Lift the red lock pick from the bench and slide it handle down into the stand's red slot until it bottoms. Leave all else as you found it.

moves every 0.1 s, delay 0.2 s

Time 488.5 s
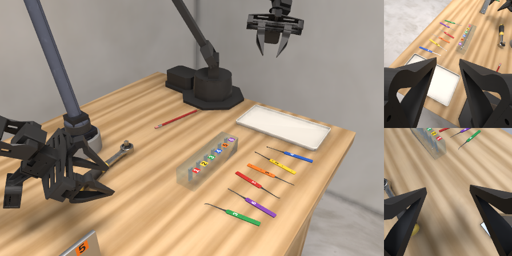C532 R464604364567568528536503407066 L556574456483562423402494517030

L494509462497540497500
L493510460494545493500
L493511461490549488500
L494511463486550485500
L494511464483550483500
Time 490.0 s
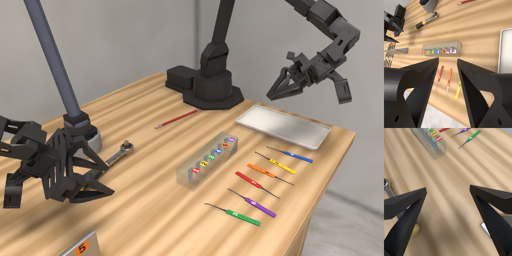C532 R464604364567568528536503407066 L548589419426566487542560568028

L494511468467550495500
L494511469467551496500
L494512470467551497500
L495512471467551499500
L495512472468551500500
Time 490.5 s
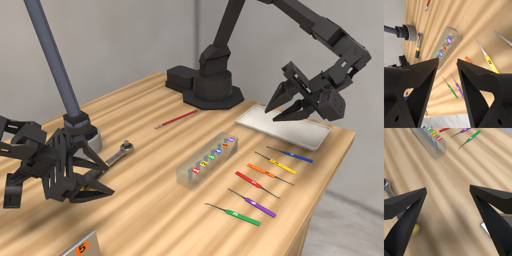C532 R464604364567568528536503407066 L546595408429570507570571497028

L495512474468551501500
L495512475469552502500
L495512476469552504500
L495512477470553505500
L495512478471553507500
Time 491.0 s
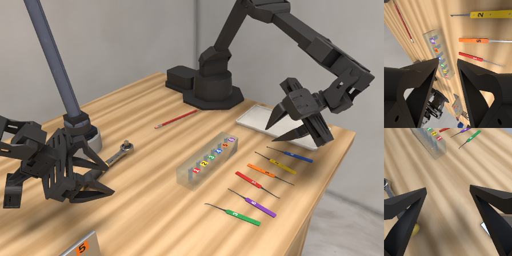C532 R464604364567568528536503407066 L544601398439576522541554427028

L496512479472554508500
L496512481474553509500
L496512482476552509500
L496513483479547509500
L496514483482541508500
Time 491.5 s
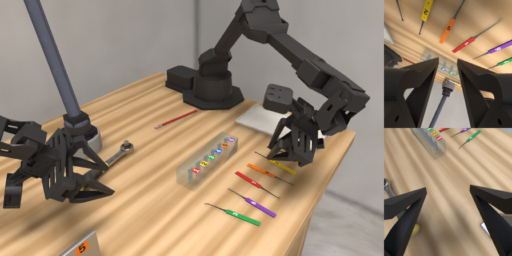C532 R464604364567568528536503407066 L543608391450580532472521406028

L497514485487531506500
L498512487492519504500
L499507491
L500502494
L500498496498502500500
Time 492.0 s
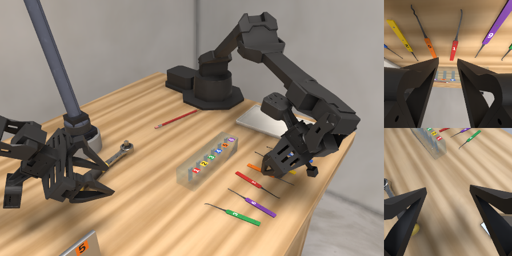C532 R464604364567568528536503407066 L542615386458582539432500427028

hold
hold
L498490497496501499500
L495483496493500498500
L492485496492500498500
L491487496491500498500
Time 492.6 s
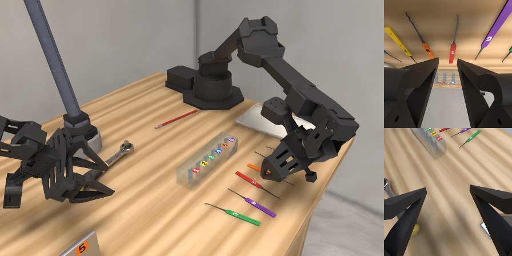C532 R464604364567568528536503407066 L541617385458582539431499428028

L491496497493500498500
L492512500497500500500
L494516501499500500500
L497512501
L498508500
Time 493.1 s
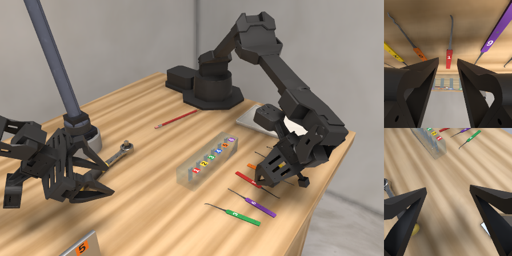C532 R464604364567568528536503407066 L539622386459583537431497428028

hold
L499502500500501500472
hold
hold
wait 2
L498502499499500500500
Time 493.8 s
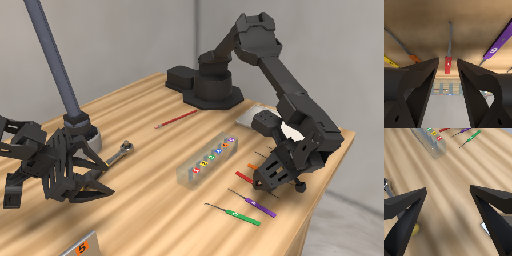C532 R464604364567568528536503407066 L538625386459583536431497428028

hold
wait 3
L499481495496500499500
L499461492494499498500
L496446492497492496500
L492433493502483493500
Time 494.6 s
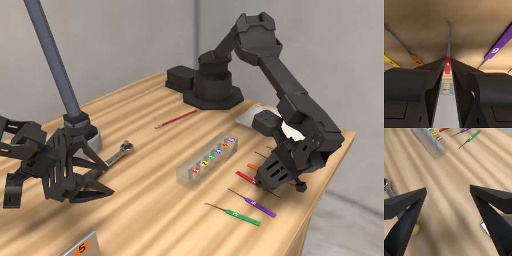C532 R464604364567568528536503407066 L538625386459583537431497428009

L488429494509471490500
L485434496515463487500
L483441497519458486500
L482445497521456485500
L481448497522456485500
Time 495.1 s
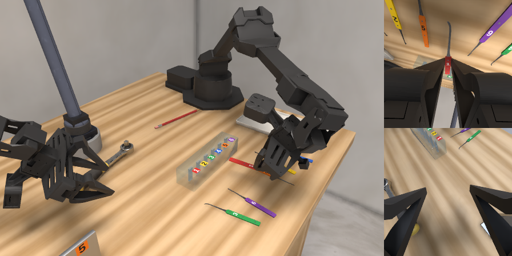C532 R464604364567568528536503407066 L535611386456581538459519411009

L479450498522457485500
L477451499523458485500
L475453499524459485500
L474455501525459484500
L473458502527460484500
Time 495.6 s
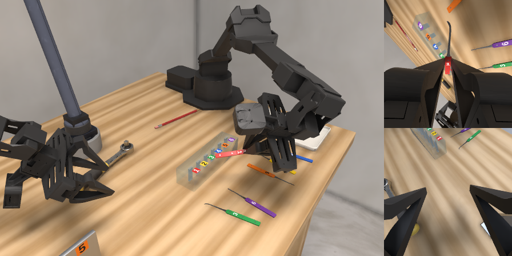C532 R464604364567568528536503407066 L528601386449576540521557420009

L473460503527460484500
L472462503528461484500
L472464503529461484500
L472466504530462484500
L472468503531462483500
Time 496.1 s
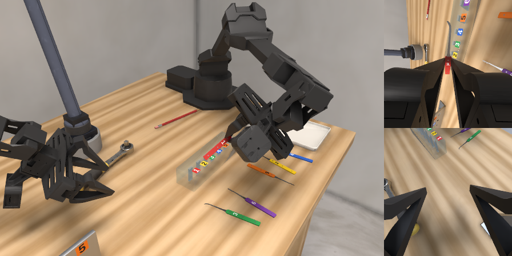C532 R464604364567568528536503407066 L518595387442570542567570477009

L472470502532462483500
L473472502533462482500
L474475502533463483500
L476477503531466484500
L477478503528470485500
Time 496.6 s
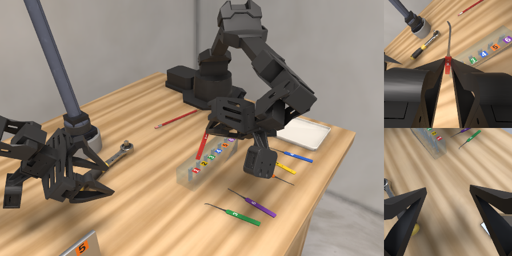C532 R464604364567568528536503407066 L509591387435563544576544548009

L480480502521477489500
L483481502513485492500
L488481501505492496500
hold
L495480501
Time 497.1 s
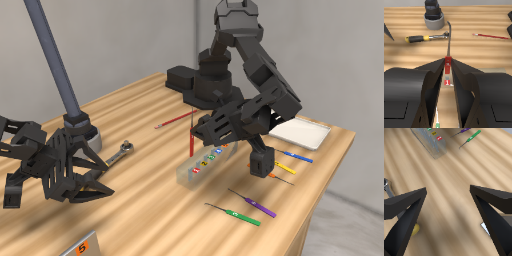C532 R464604364567568528536503407066 L501592388431557544557506582009

hold
L498483501
L499494500497499500500
L501507499499499501500
L502513499500499501500
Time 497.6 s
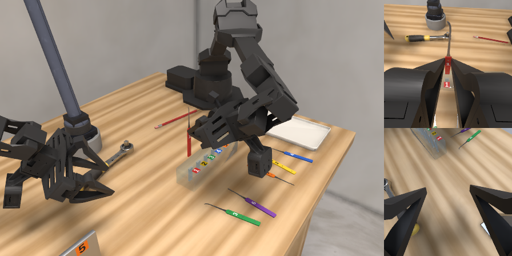C532 R464604364567568528536503407066 L500592388431557544556503583009

L503516499
L503517499
L502513499500499500500
hold
L501503500
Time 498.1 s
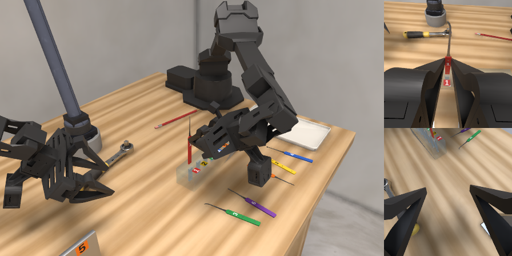C532 R464604364567568528536503407066 L501597388430556544555503583009

hold
hold
L501495499498500501500
L502492499497500501500
L502492499496501501500
hold
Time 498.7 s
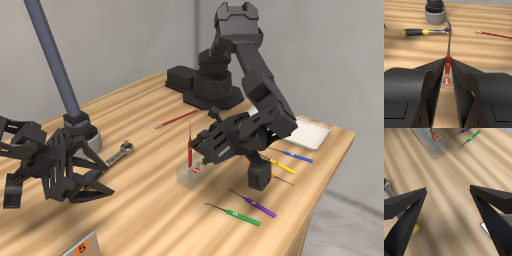C532 R464604364567568528536503407066 L501599388430556544555503584009

L501491499497500501500
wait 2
L500496499
L499500499499499500500
L499502498500499500500
L499502498
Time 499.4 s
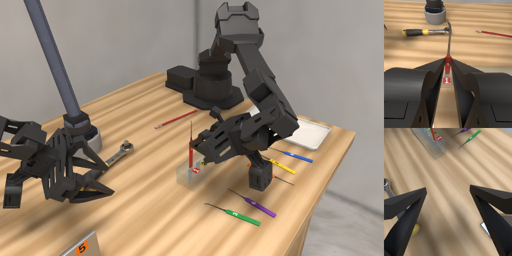C532 R464604364567568528536503407066 L502599387430556544555504583009

hold
hold
hold
hold
L499500498
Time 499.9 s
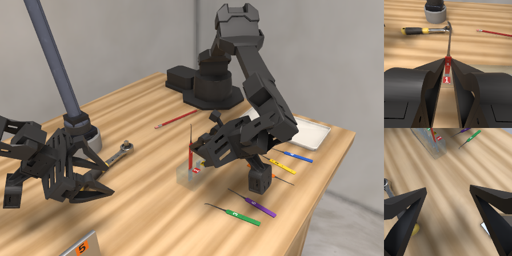C532 R464604364567568528536503407066 L501601387429555544555503584009

L498504497498501500500
L498509498499501499500
L497512500500502499500
L497512500
L498512500
L498510500
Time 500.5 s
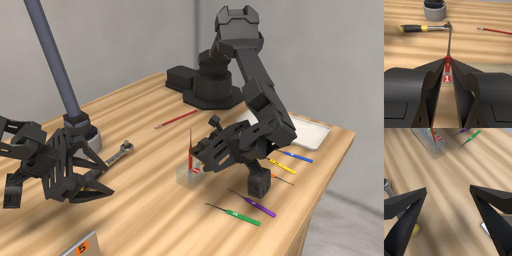C532 R464604364567568528536503407066 L501604387430556545555503583009

L499509500
L499506500
hold
L499502500
hold
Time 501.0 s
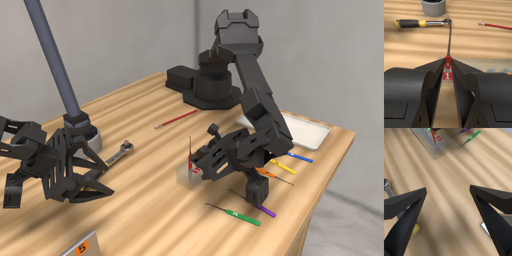C532 R464604364567568528536503407066 L501608387430556545556502583009

hold
L499502500499500500521
hold
hold
hold
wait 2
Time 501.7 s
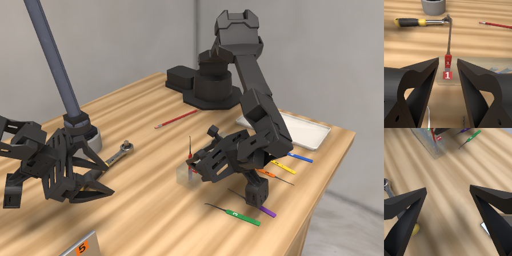C532 R464604364567568528536503407066 L501609387430556545556502583030

L501489498497500499500
L506472494493500496500
L511457489488500491500
L517444482482499484500
L521433479476499478500
L524428478474499474500
L522431480475500474500
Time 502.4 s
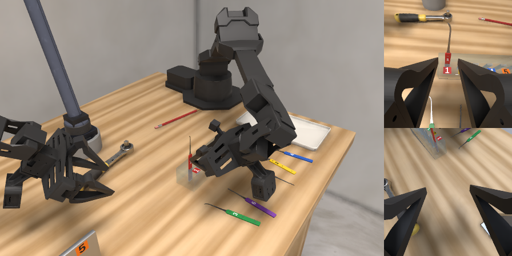C532 R464604364567568528536503407066 L504605385436565541556502583030

L518437484478500477500
L512447489482500483500
hold
hold
hold
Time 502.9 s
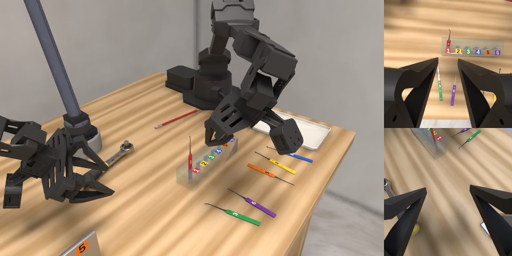C532 R464604364567568528536503407066 L512591379459587525556503583030

hold
L499473499
hold
hold
hold
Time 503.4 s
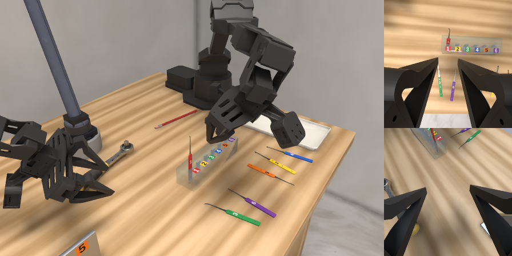C532 R464604364567568528536503407066 L512590379461589524556503583030

hold
hold
hold
hold
hold
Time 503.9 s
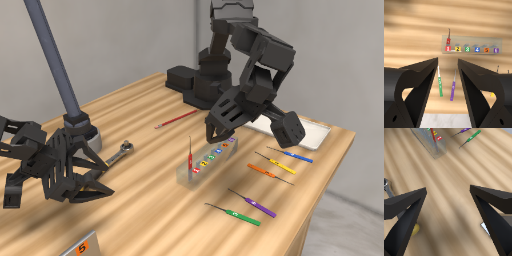C532 R464604364567568528536503407066 L512589379461589524556503583030

done
